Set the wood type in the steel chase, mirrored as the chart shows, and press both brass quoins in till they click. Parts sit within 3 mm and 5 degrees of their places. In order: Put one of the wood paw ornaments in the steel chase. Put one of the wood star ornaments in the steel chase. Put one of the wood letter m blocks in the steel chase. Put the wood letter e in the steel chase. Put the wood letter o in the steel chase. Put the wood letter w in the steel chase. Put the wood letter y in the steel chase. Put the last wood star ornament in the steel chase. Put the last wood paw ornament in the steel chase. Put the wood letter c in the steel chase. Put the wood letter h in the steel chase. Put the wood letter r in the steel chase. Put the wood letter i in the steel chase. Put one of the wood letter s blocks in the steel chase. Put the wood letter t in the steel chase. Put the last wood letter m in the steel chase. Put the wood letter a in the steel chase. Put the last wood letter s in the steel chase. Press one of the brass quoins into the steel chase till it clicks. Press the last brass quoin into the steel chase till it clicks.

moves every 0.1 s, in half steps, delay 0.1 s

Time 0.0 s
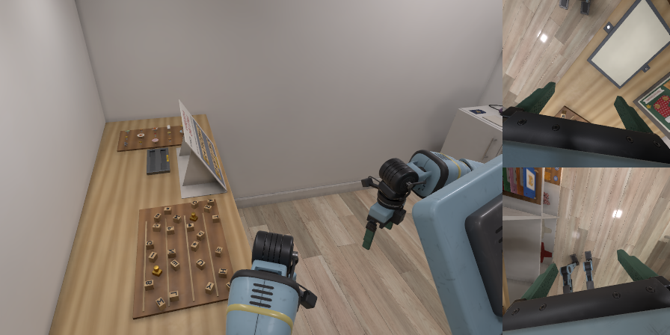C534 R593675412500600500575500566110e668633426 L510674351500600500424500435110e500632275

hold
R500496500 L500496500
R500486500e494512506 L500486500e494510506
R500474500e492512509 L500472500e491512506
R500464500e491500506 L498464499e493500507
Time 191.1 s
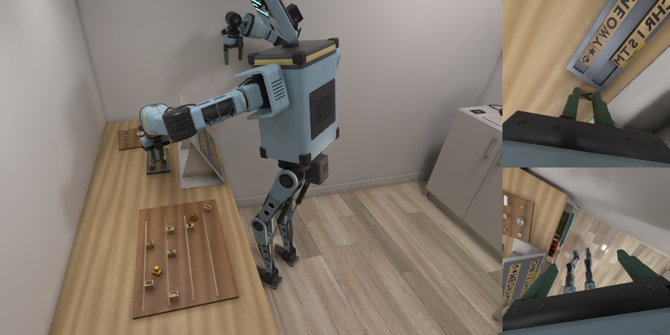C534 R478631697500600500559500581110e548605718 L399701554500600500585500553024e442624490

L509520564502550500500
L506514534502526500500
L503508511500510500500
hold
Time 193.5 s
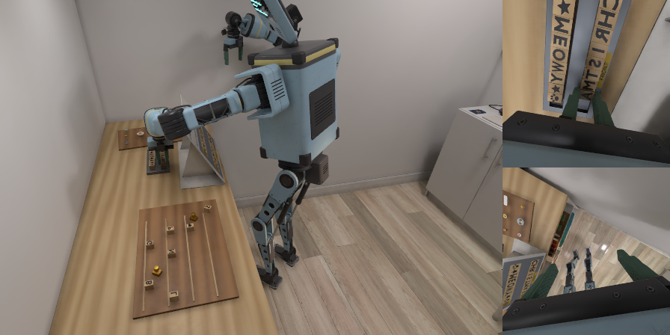C534 R478631697500600500559500581110e548605718 L400712567500600500597500523024e434630502

hold
hold
L500494500
L500480502
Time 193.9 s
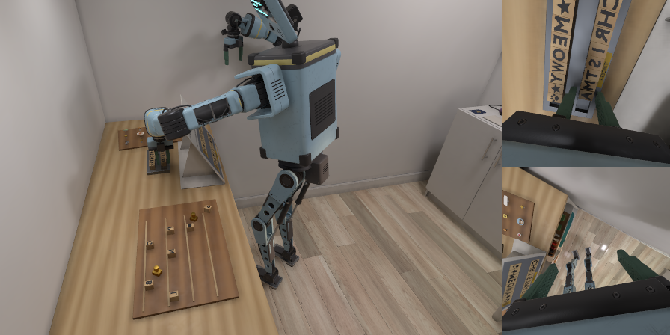C534 R478631697500600500559500581110e548605718 L400712567500600500597500523036e434630502

L499466498
L497454489
L494454466500504498500
L492470430500510498500
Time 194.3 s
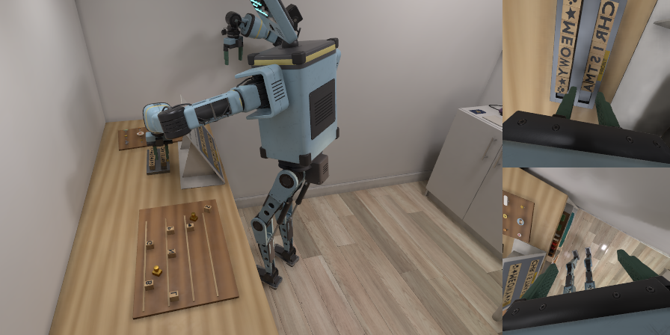C534 R478631697500600500559500581110e548605718 L400704565500600500597500523036e435628500

L498488399500514500500
L514498380500518500500
L526500373500520500500
L531498372500518500500
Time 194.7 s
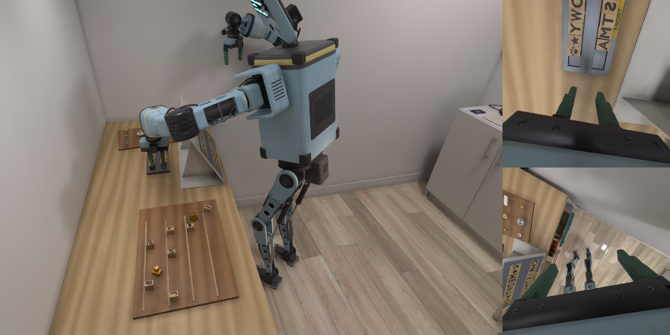C534 R478631697500600500559500581110e548605718 L402701538500600500600500509036e449620482

L533498372500518498500
L535500373499518498500
L542500378498520500500e580466449
L560500387500520500500
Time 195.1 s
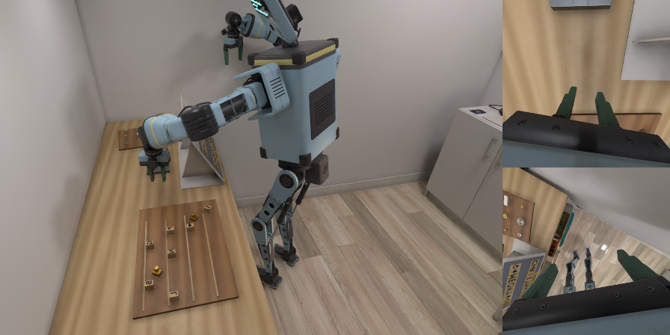C534 R478631697500600500559500581110e548605718 L408701514500600500600500497036e461613471

L580498400500518500500
L602500420500518500500
L613500441500518500500e598456476
L623504458500518498500e599460483
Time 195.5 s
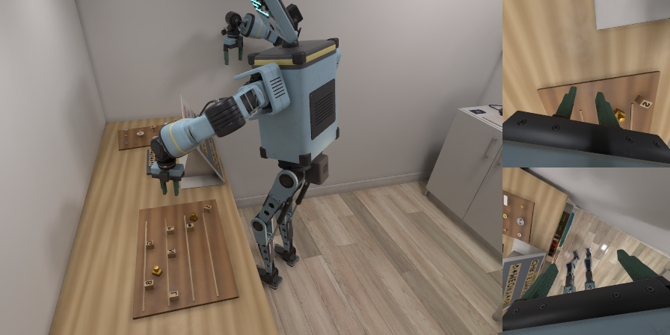C534 R478631697500600500559500581110e548605718 L427701493499600500598501482036e481604462

L624508470500518498500e590460493
L615514476500518500500e576464500
L595518480500514500500e557474503
L558516489500508498500e533486502
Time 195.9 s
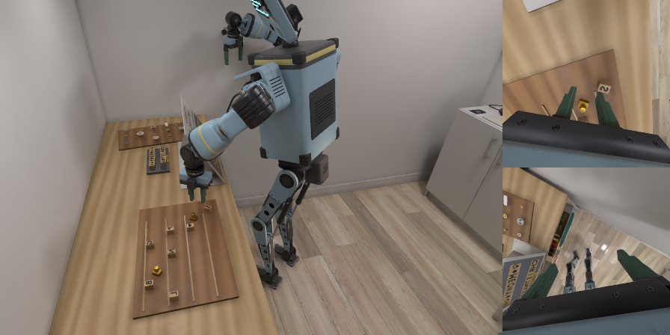C534 R479631697500600500559500581110e548605718 L453704486499600500595501469036e502595460

L530512495500504498500
hold
hold
hold
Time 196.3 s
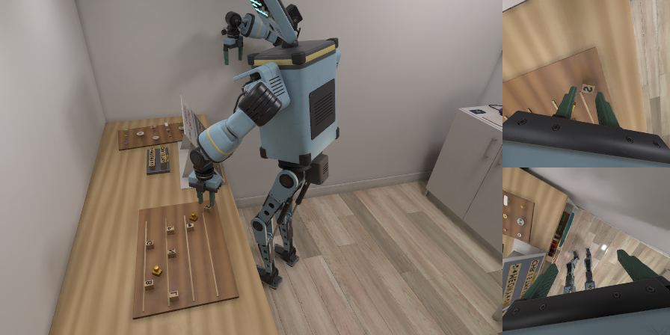C534 R478631697500600500559500581110e548605718 L459706485500600501594500466036e506593461

hold
L500502500e504506499
Le518520494
Le530532493
Le535536492
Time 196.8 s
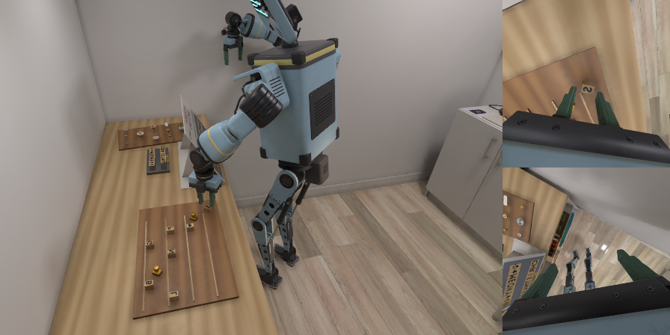C534 R478631697500600500559500581110e548605718 L459706485500600501594500466036e510597460

Le534540494
L500500500e534540496
Le523528499
hold
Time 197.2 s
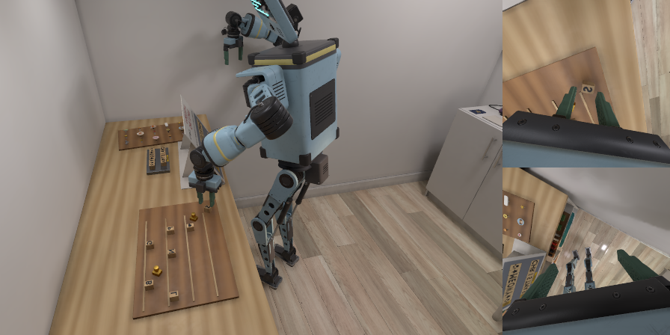C534 R478631697500600500559500581110e548605718 L459706485500600500594500466036e516604459

hold
hold
hold
L502510500
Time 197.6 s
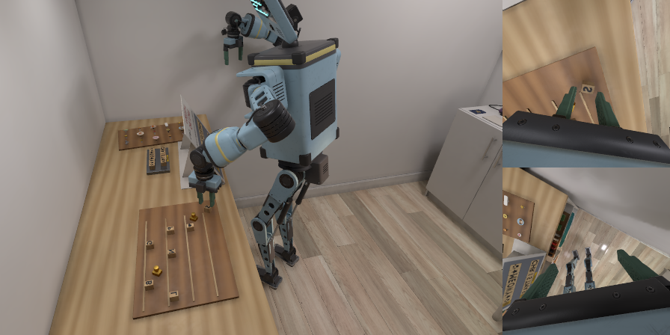C534 R478631697500600500559500581110e548605718 L459706485500600500594500466036e517605459

L502522499500498500500e482498498
L500524498e474494498
L502522500e476496498
L500516500
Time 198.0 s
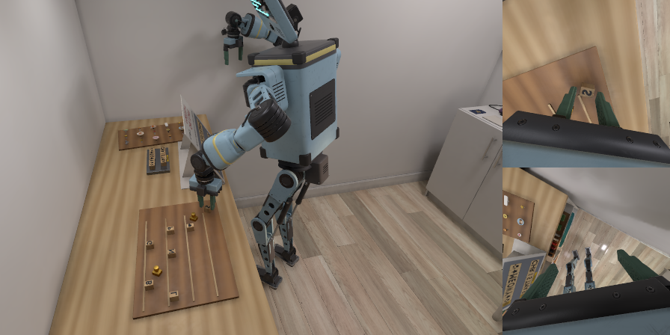C534 R478631697500600500559500581110e548605718 L460711485500600500594500467036e512604458

L500508500
L500502500
hold
L500500500500500500482
hold
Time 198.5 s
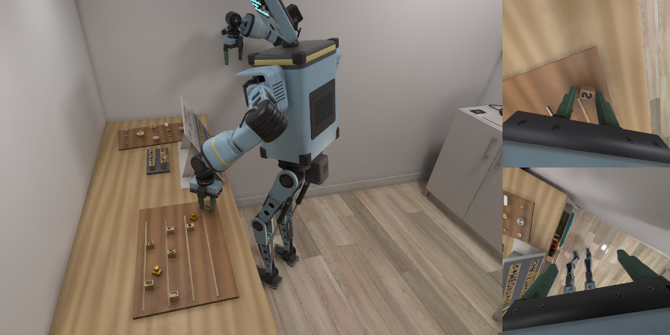C534 R478631697500600500559500581110e548605718 L460712485500600500594500467036e512605458

hold
hold
hold
hold
L500482500
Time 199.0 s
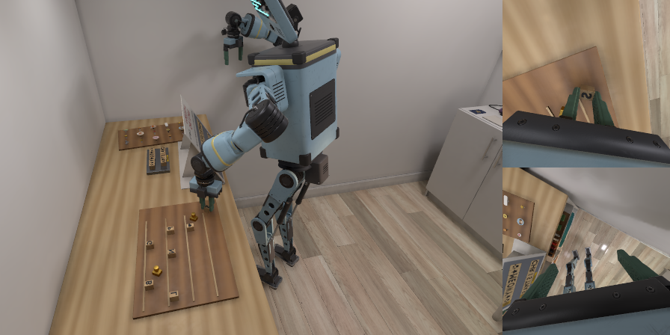C534 R478631697500600500559500581110e548605718 L460712485500600500594500467024e511605458

L498464500e502466507
L491452502500496500500e496454509
L476450507500490500500
L443464513500480500500
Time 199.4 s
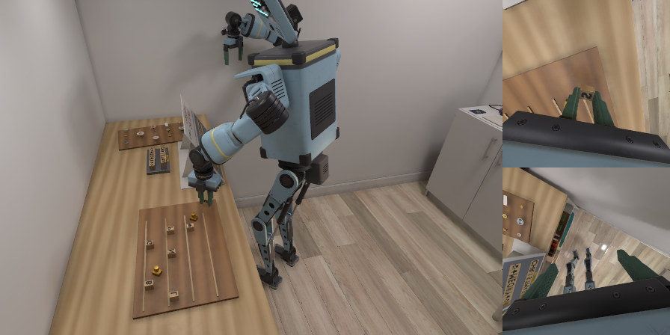C534 R478631697500600500559500581110e548605718 L457702485500600500596500471024e511597460

L411486518500468500500
L388498522500460500500e411542495
L378500526500456500500e403546503
L380500537500454502500e396542514
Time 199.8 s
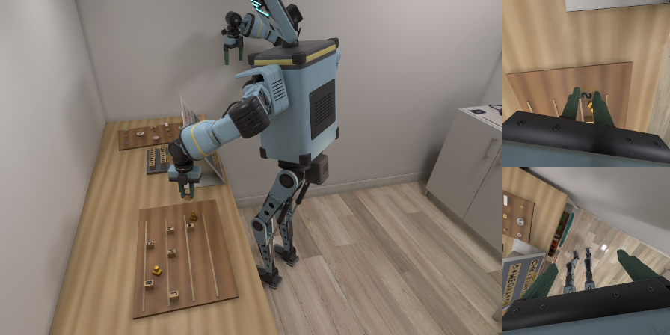C534 R478631697500600500559500581110e548605718 L438700490500600501600500495024e499602459

L387500551498456501500e396538522
L399500570500470502500e398534531
L413502588500484502500e400532540
L436502604
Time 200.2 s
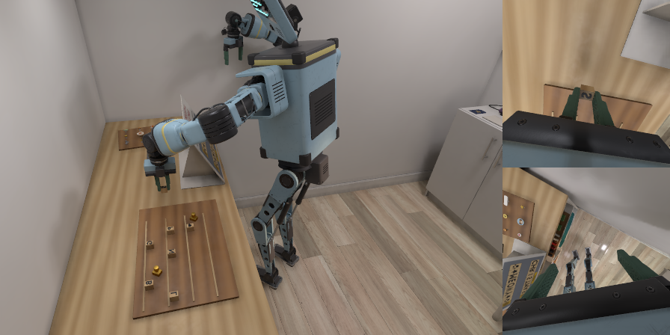C534 R478631697500600500559500581110e547605718 L412700506500600500597500523024e470613466

L454500616
L465500621500500500500
L469500622
L471504623
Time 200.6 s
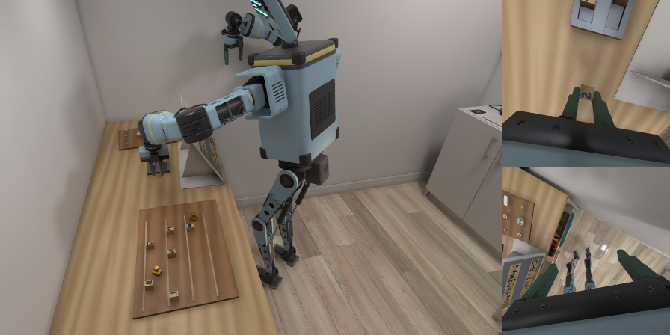C534 R478631697500600500559500581110e547605718 L403700533500600500597500524024e452618478

L473510621
L489516615e439520574
L505520600e454516563
L508520568e471510544
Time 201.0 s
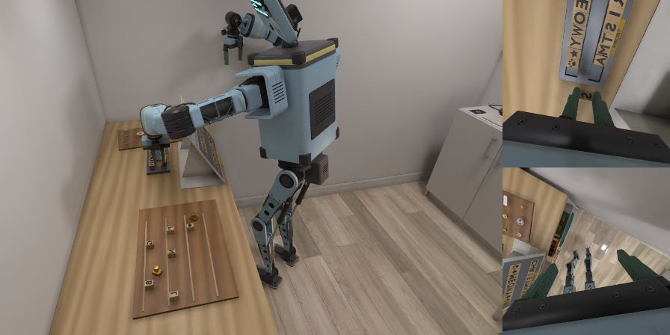C534 R478631697500600500559500581110e548605718 L400702555500600500597500524024e441623491

L509522533
L503516513
L501520502
L500512500
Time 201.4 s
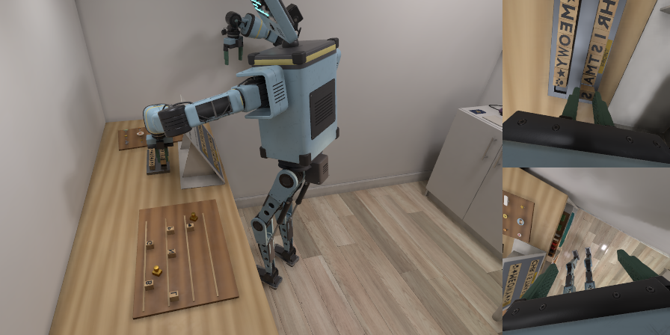C534 R478631697500600500559500581110e548605718 L402708562500600500597500524024e436625498

hold
hold
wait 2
L498506500
L498512500
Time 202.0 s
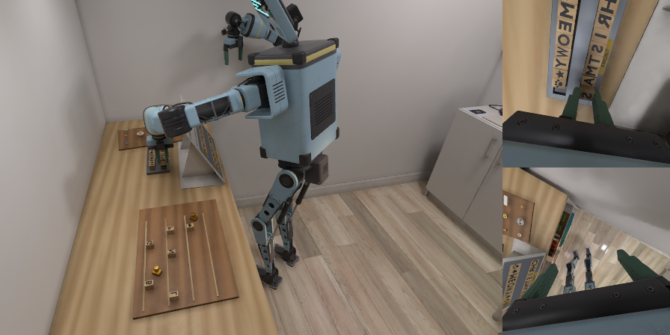C534 R478631697500600500559500581110e548605718 L402708562500600500597500524024e436625498

L500516500
L500516500
L500514502
L500512502
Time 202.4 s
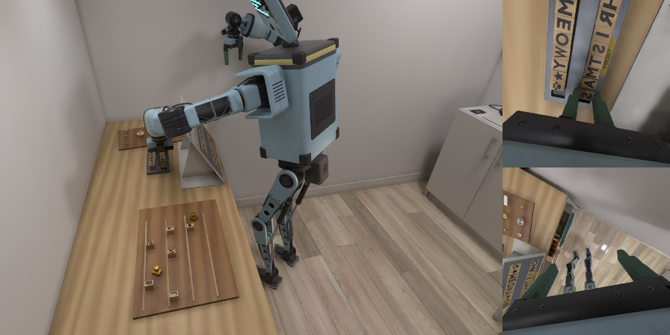C534 R478631697500600500559500581110e548605718 L401711562500600500597500524024e436627499

L500508502
L499504504
hold
hold
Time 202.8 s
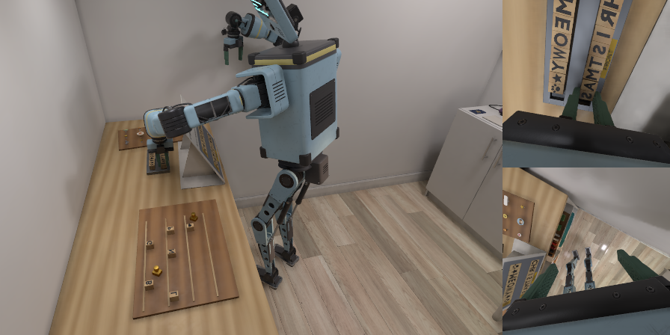C534 R479631697500600500559500581110e548605718 L401712562500600500597500524024e436627500

L500502502
L499500504
hold
hold
hold
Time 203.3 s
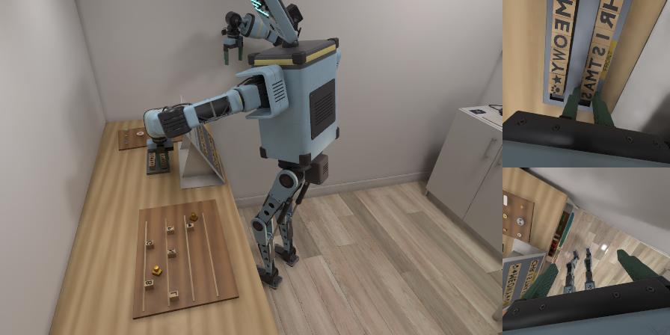C534 R478631697500600500559500581110e548605718 L401712563500600500597500524024e435627500

hold
hold
L500500502500502500512
hold
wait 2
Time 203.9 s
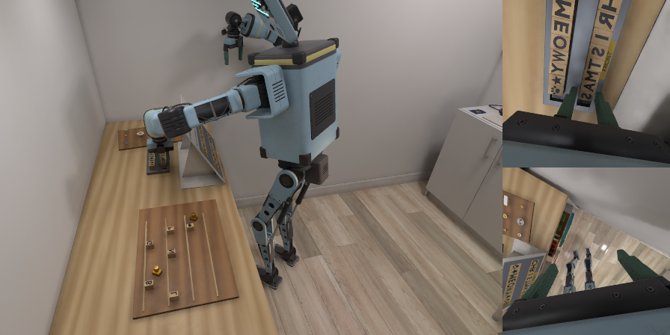C534 R478631697500600500559500581110e548605718 L401712563500600500597500523036e435627500

L500492498
L500476498
L499460496500500500488
L497450487500502500500
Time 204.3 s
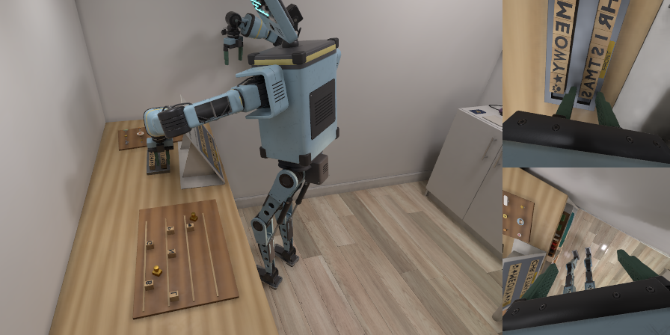C534 R478631697500600500559500581110e548605718 L401709563500600500597500523035e436625498

L493458461500506500500
L490476430500512500500
L498490405500518500500
L514498388500522500500
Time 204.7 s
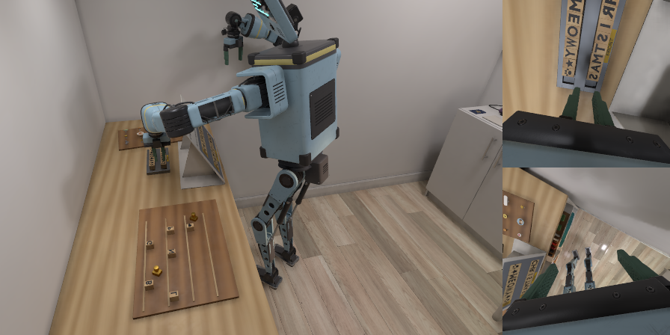C534 R478631697500600500559500581110e548605718 L400701552500600500599500516024e443622488

L524500382500522500500
L528500383500522498500
L530500384500522498500
L532500382500522500500e577478444
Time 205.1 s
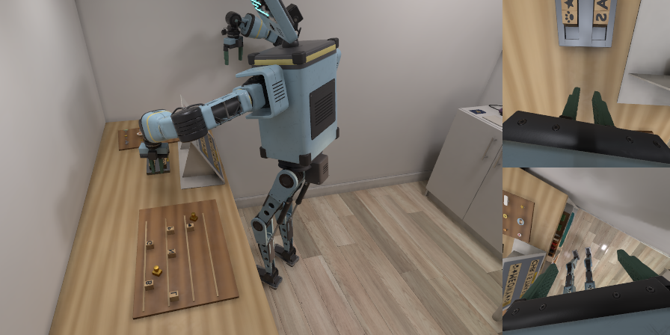C534 R478631697500600500559500581110e548605718 L405701526500600501600500499024e458616473

L542498387500522500500
L556498396500522500500
L572502404498522500500
L584500415498522500500e592470469
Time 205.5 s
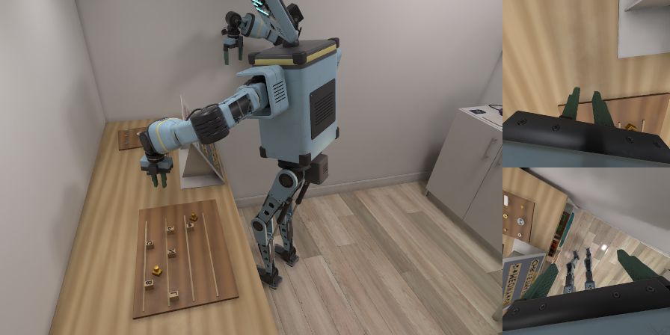C534 R478631697500600500559500581110e548604718 L415701501500600501598501482024e477610463

L591500419499522498500e599470474
L593502422500522498500e597470482
L587504428500520500500e589470489
L582510433500520500500e580474494
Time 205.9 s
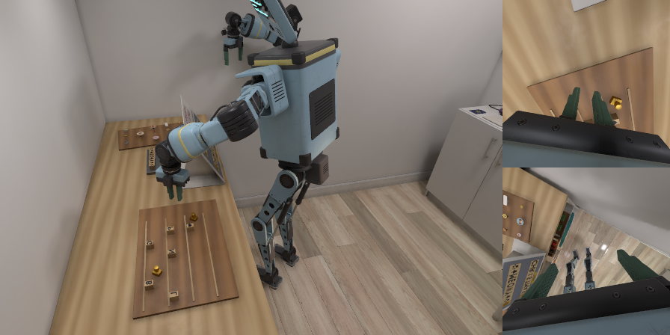C534 R478631697500600500559500581110e548605718 L432702485500600500595500468024e493605460

L564512448500516498500e556484499
L539510468500508498500
L516508485500504500500
hold
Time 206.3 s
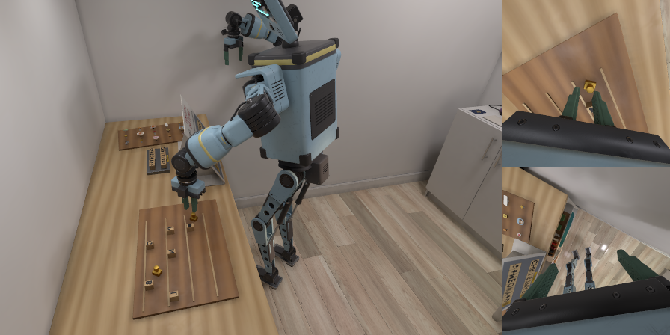C534 R479631697500600500559500581110e548605718 L446704474500600500590500457024e506601459

L500500498
hold
hold
L502514499500498500500
L502528499
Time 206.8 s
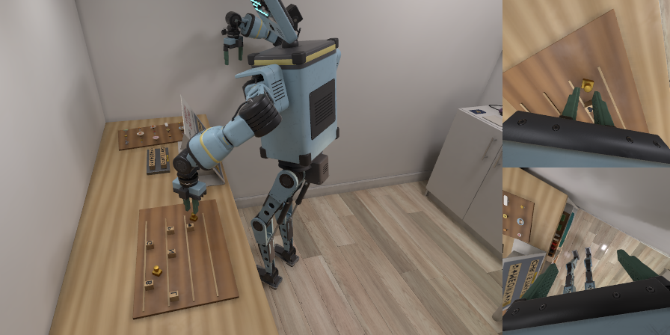C534 R478631697500600500559500581110e548605718 L447705473500600500590500457024e506601459

L500532500
L500530500
L500520500
L500510500
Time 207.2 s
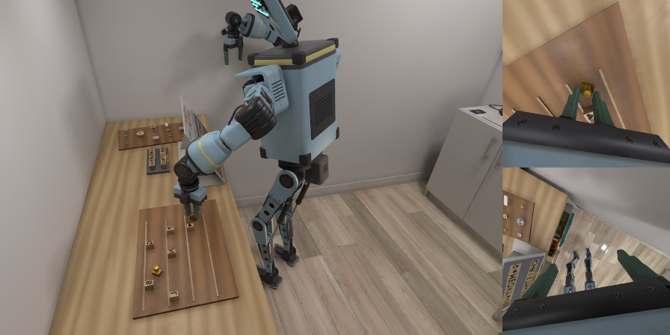C534 R478631697500600500559500581110e548605718 L447711473500600500590500457024e503604459

hold
hold
L500500500500498500476
hold
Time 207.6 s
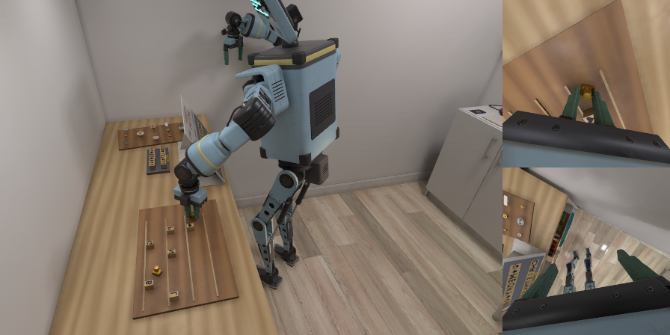C534 R478631697500600500559500581110e548605718 L447712473500600500590500457024e503604459

hold
hold
hold
hold
L500482500e513496499
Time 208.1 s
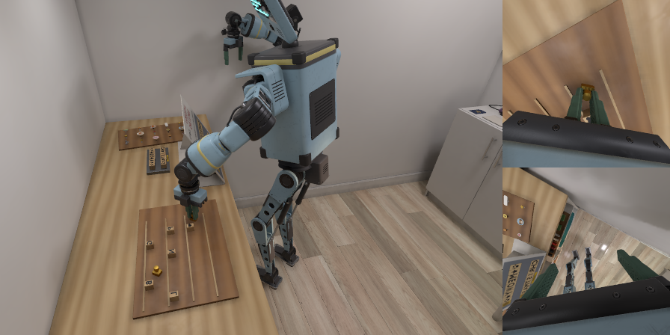C534 R478631697500600500559500581110e548605718 L447712473500600500591500458014e503604459

L500464502e522488501
L492450506e518484502
L482448516500496500500e505486503
L454462538500488500500e471500501
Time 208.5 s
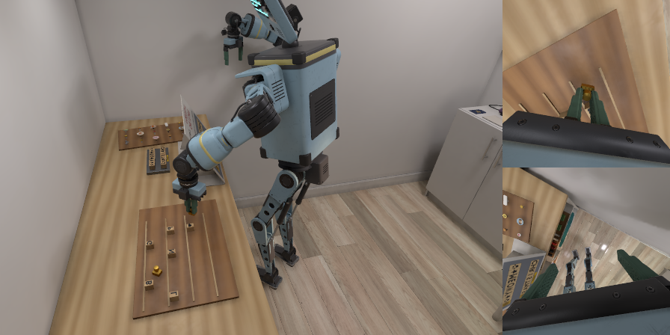C534 R479631697500600500559500581110e548605718 L445702475500600500591500459014e506601459

L426484560500482500500e432518502
L406496576500478500500e406530506
L400500583500476500500e396536514
L401502585500476500500e392536523
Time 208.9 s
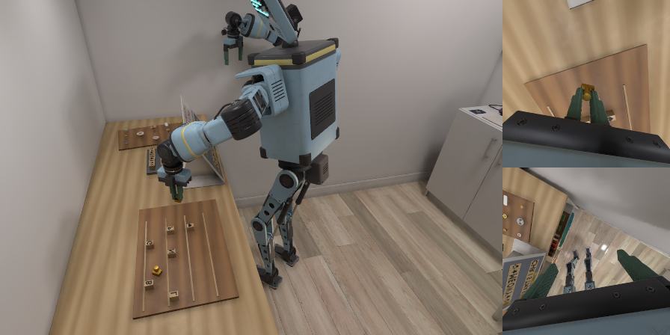C534 R478631697500600500559500581110e548605718 L427700490500600500597500474014e487606461

L405500588500476502500e394536532
L416500601500476502500e400534540
L432500611500476502500e407532545
L451502620500474500500
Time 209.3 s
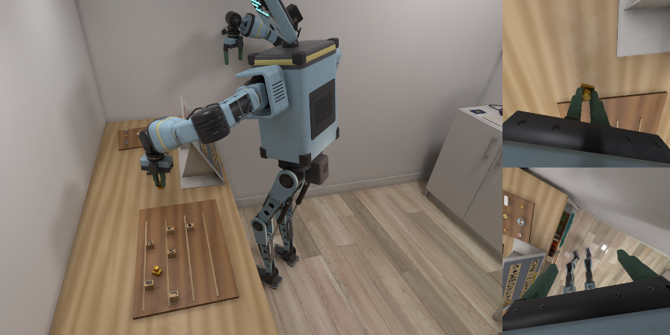C534 R478631697500600500559500581110e548605718 L410700509501600500600499490014e470612466

L461498626501474502500
L472506627500476500500
L474508625500476500500
L486516618500476502500
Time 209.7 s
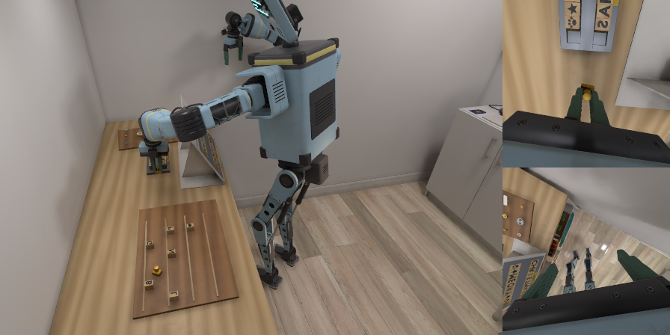C534 R478631697500600500559500581110e548605718 L402701538501600500600499510014e451619479

L501522605501480502500
L508520568502486500500
L508514535
L505508514500498500500
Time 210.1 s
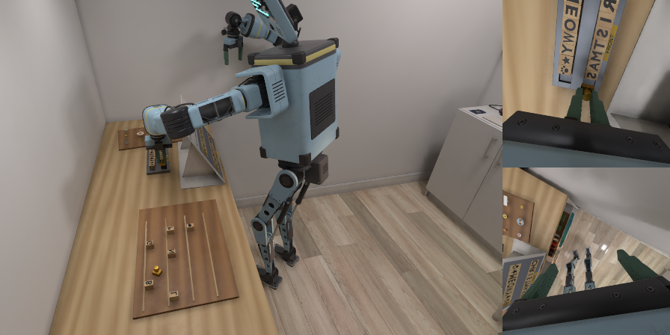C534 R478631697500600500559500581110e548605718 L402705557500600500597500523014e440624493

hold
hold
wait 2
L500504498
L501510496
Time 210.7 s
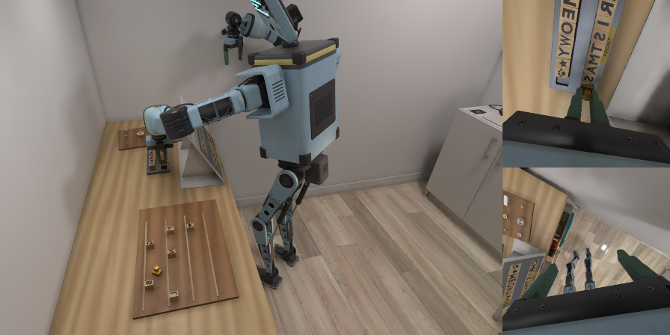C534 R478631697500600500559500581110e548605718 L403706558500600500597500523014e439625494

L500516498
L500518500
L500520500
L500518500500498500500
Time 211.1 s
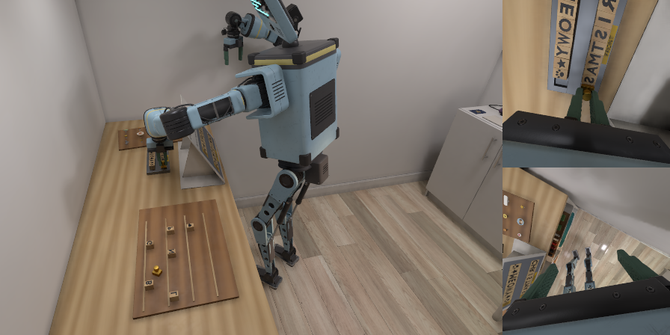C534 R478631697500600500559500581110e548605718 L403709557500600500597500523014e439626495

L500514500
L500512500
L500508500
hold
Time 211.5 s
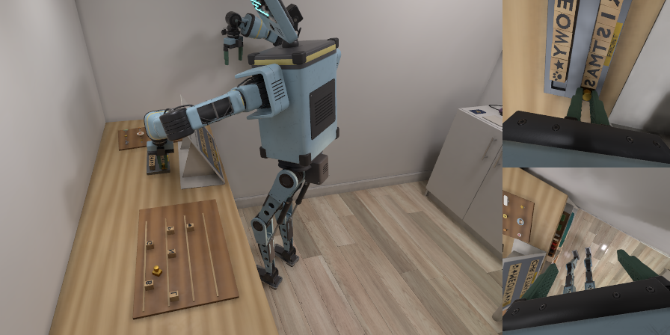C534 R478631697500600500559500581110e548605718 L403712557500600500597500524014e438627495

hold
L500508500
L500512500
L500516500
L500518498
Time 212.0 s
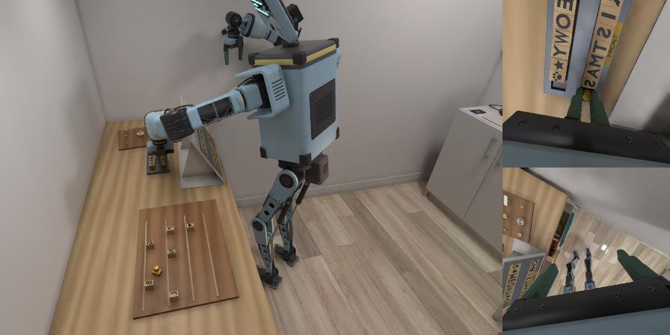C534 R479631697500600500559500581110e548605718 L403712557500600500597500524014e438627495

L500520498
hold
L500512498
L500506498
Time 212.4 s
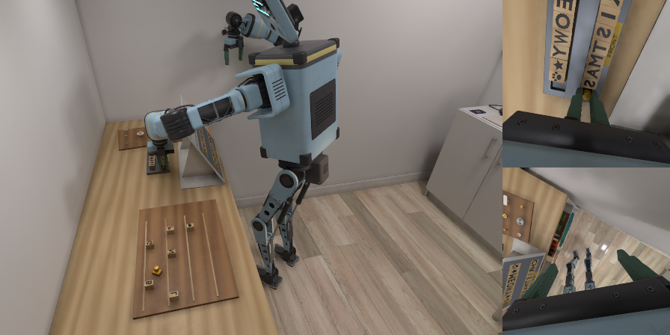C534 R479631697500600500559500581110e548605718 L403713558500600500597500524014e438627495

L500502498
L500498500
hold
hold
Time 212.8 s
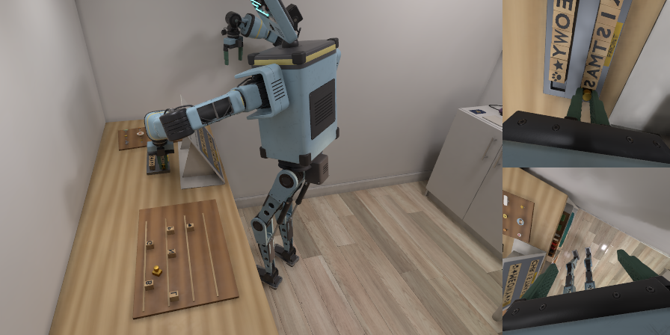C534 R478631697500600500559500581110e548605718 L403713558500600500597500524014e438627495

hold
hold
L500498500500500500510
hold
hold
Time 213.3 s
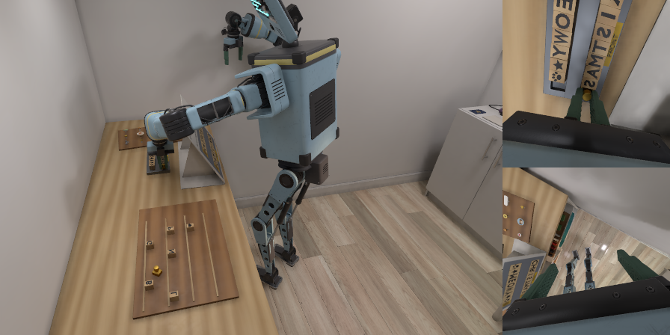C534 R478631697500600500559500581110e548605718 L403712558500600500597500524021e438627495

hold
L500500498
L500494498
L500482498
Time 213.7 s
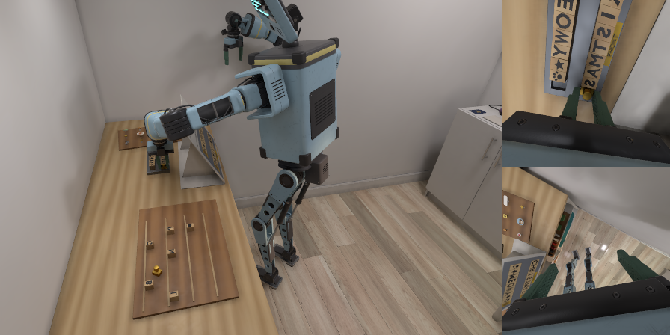C534 R478631697500600500559500581110e548605718 L403712557500600500597500524024e439627495

L501456494500502500500
L504434482500504500500
L513446446500508500500
L522472409500514498500
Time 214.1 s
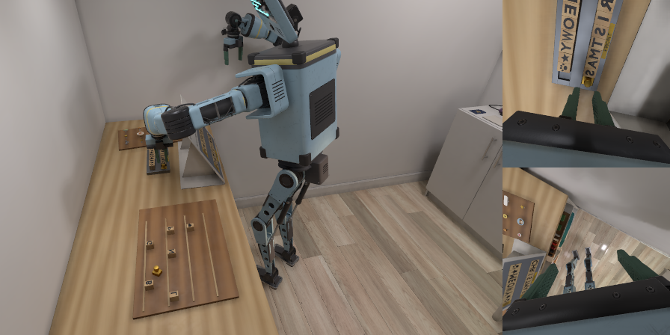C534 R478631697500600500559500581110e548605718 L404700551499600500598501520024e443622488

L526490391500516498500
L525498387500518500500
L525500387498518500500e572474439
L527500387498516500500e574480448
